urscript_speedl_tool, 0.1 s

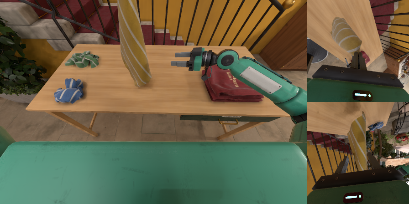R 107 308 444, -89 25 37, -38 0 -92, 61. L -106 21 527, 34 88 32, 63 -47 62, 2. Base. Head 0 57. Camera 1382, 0 84 54, 100 0 0

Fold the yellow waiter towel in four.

speedl(in_tool([0.000, 0.000, 0.000, 0.00, 0.00, 0.00]), a=5) # right
rq_move(114) # right
speedl(in_tool([0.000, 0.000, 0.000, 0.00, 0.00, 0.00]), a=5) # left
rq_move(250) # left
set_base([0.000, 0.000, 0.00])
set_head([0.00, 0.00])
